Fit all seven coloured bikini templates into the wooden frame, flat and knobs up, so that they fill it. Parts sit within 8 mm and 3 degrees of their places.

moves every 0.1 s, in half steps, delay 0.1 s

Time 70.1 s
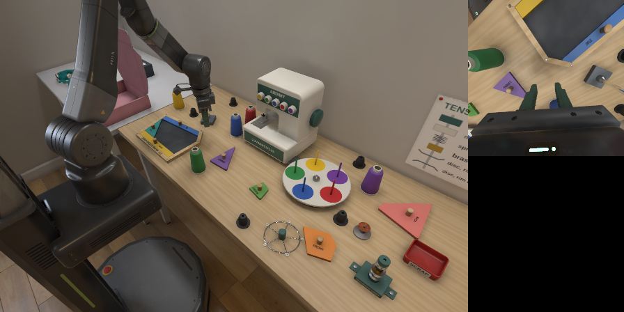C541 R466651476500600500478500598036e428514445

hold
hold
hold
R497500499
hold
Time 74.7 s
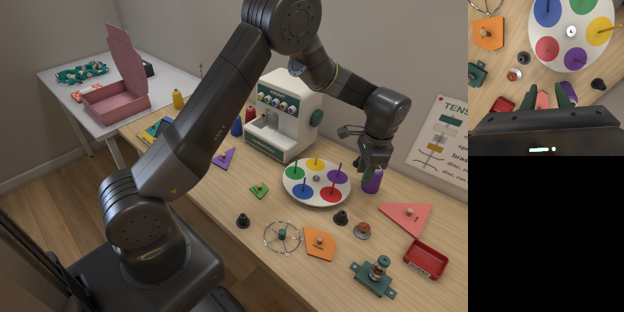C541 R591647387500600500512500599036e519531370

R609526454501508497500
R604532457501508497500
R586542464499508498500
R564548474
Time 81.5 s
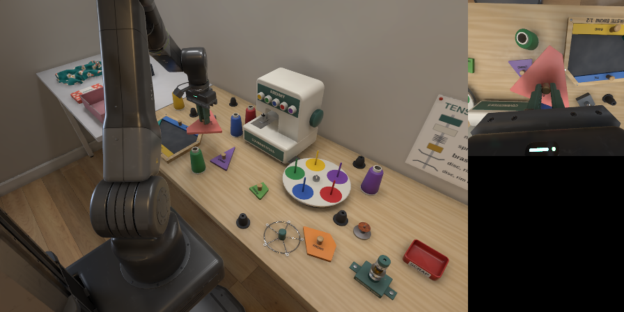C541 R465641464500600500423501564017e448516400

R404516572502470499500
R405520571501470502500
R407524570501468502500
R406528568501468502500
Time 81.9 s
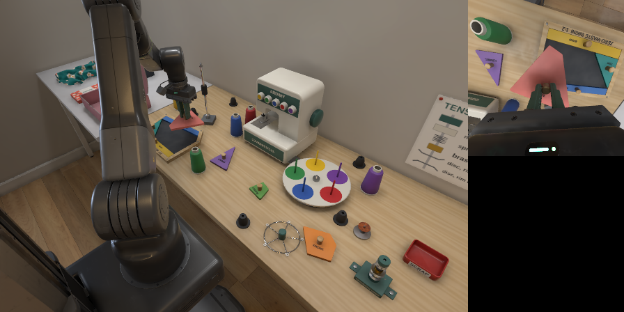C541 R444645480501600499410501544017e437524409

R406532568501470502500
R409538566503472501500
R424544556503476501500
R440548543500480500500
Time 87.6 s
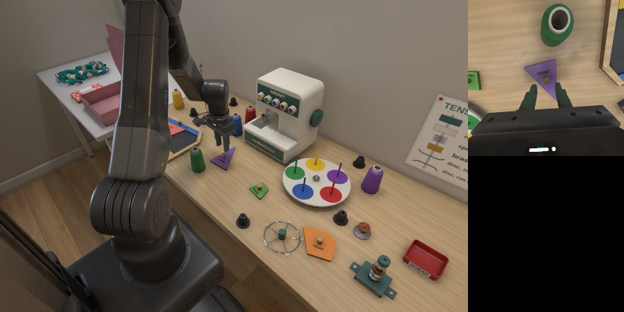C541 R483662448500600500436500577036e459523407

hold
hold
R500518500
R502538499
R501544497
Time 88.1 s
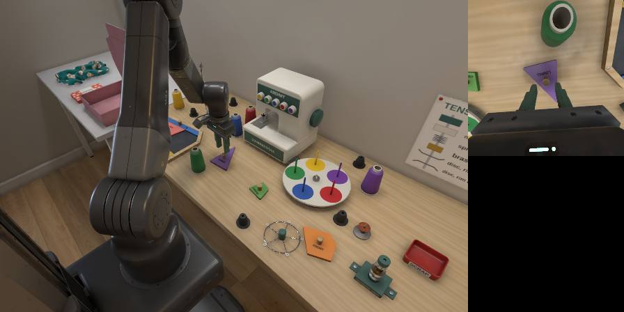C541 R483664448501600500436500577036e459525409

R501534497
R499522498
R499510498
hold
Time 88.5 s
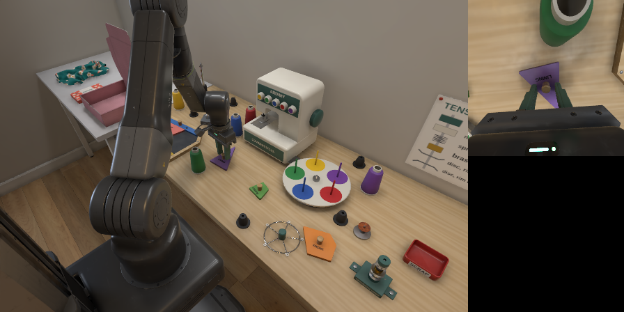C541 R483672448500600500436500577036e460530414

hold
R501498497500500500464
hold
hold
hold
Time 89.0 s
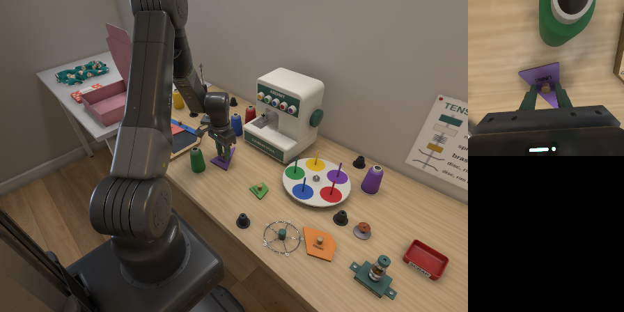C541 R483672448500600500436500577036e460530414

hold
hold
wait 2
R499476498
R495450503
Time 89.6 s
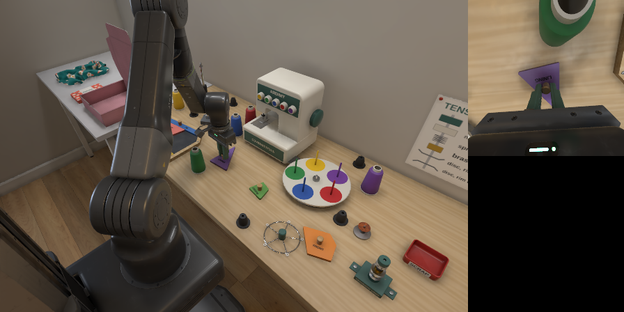C541 R483672448500600500436500577017e460530414

R482422519
R466412540
R441426559
R420450571
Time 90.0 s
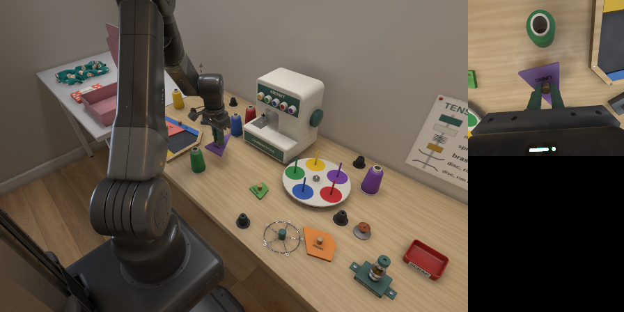C541 R478656454501600500436500577017e456522407

R404468572500502500500
R397476565500504500500
R390484555501508502500
R385492548501514502500
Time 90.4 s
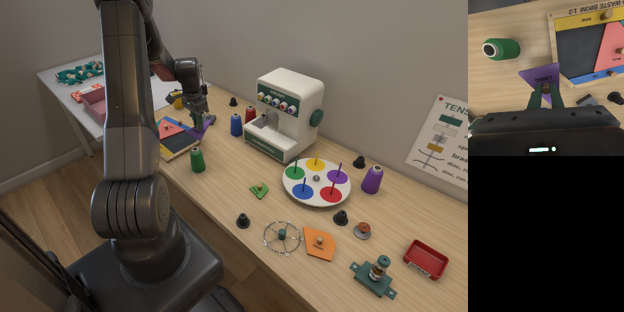C541 R457650469501600500438501578017e444523408

R384502542501512502500
R388516537501508502500
R406536529
R432550521500502500500
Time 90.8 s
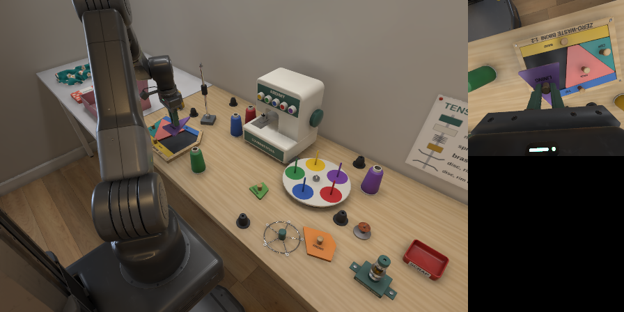C541 R432652478501600500444501583017e431528411

R463546510
R487532502
R499514498
hold
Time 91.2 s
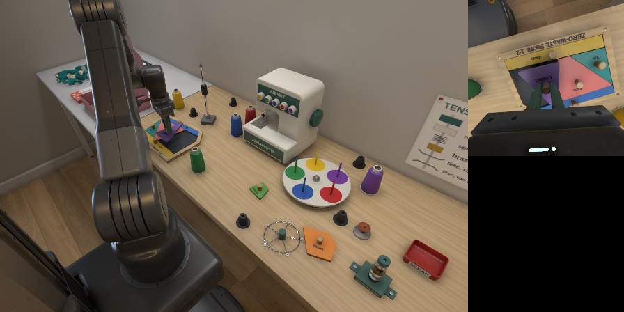C541 R425661481501600499445501583017e425535416

hold
hold
R502514499
R502530499
R502534499
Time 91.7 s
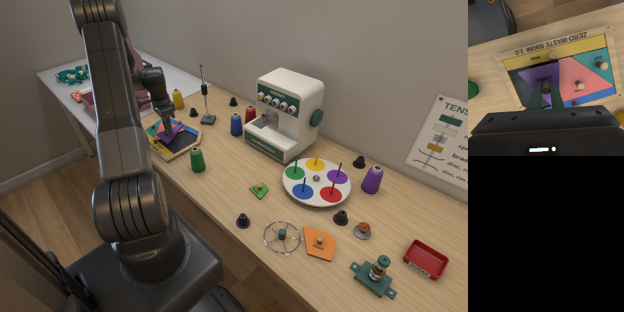C541 R425663481501600499445501583017e425536417

R501528497
R501522497
R499516498
R497512499
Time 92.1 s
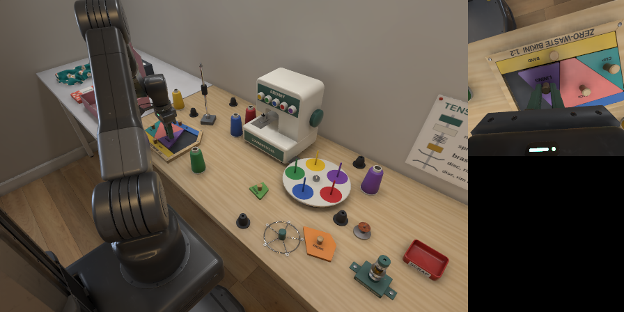C541 R425669481501600499445501583017e424540420

R494510499
hold
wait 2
R499500498501500502519
hold
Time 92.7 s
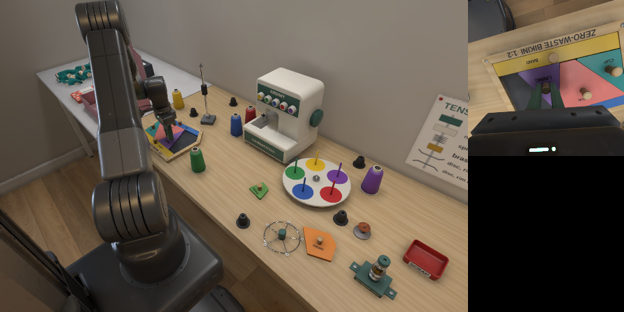C541 R425671481501600499445501583017e423542421

hold
hold
hold
hold
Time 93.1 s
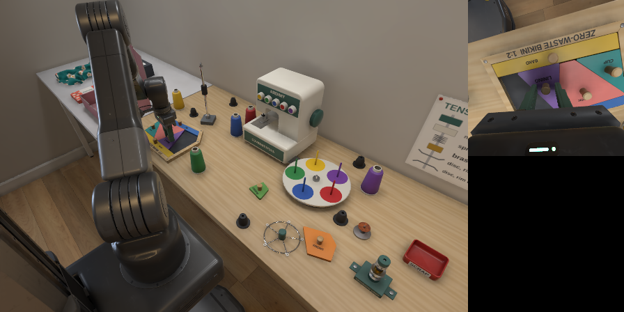C541 R425671481500600500445500583036e423542421

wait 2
R504476495
R514454488
R540436470
R567430453
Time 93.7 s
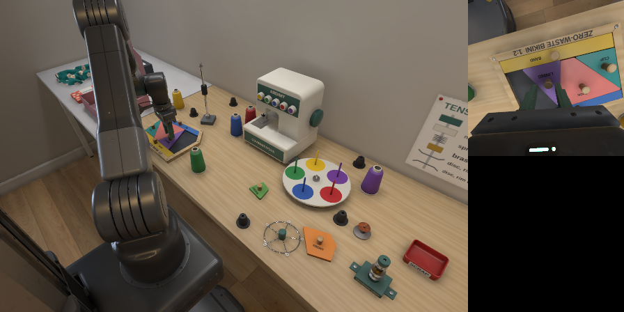C541 R427665479500600500444500583036e424538419

R585438440
R595454434
R599466429
R600472426
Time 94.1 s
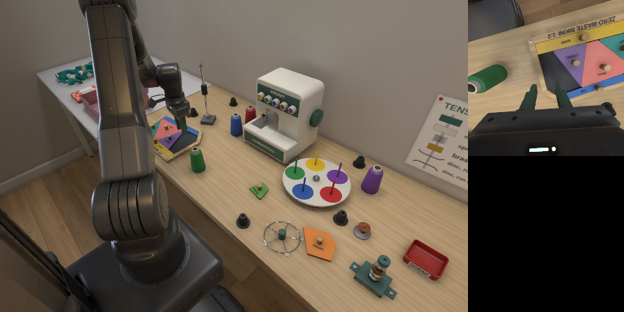C541 R445653467500600500445500583036e435525409

R598480420
R596484416
R592490414
R591494413
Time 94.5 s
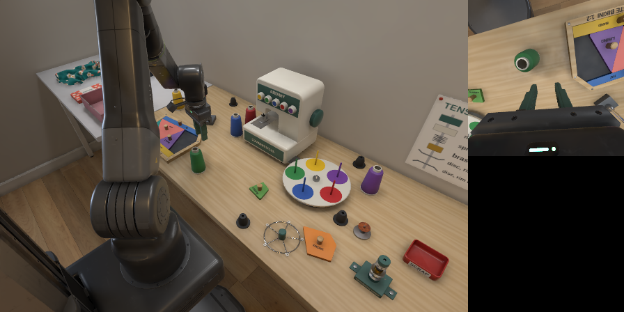C541 R466649450500600500445500583036e447516400

R588498409
R586500406
R585500404
R585500404
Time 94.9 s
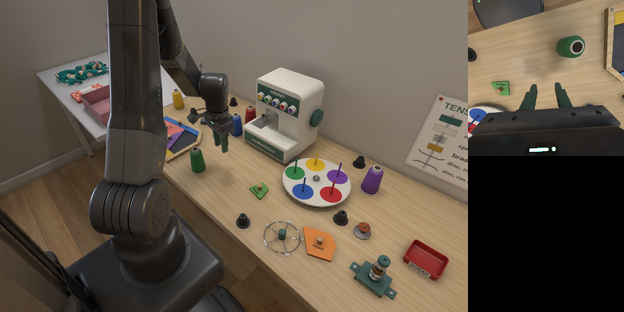C541 R485649431500600500445500583036e458511392

R585500404
R582500404
R581498402
R580498400
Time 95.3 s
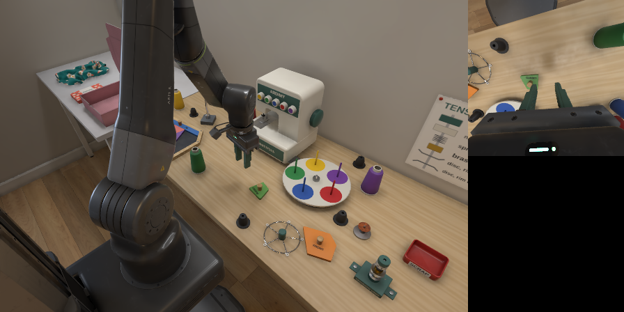C541 R503649410499600500445499583036e469509384

R580500400
R581502402
R581502402
R582504404
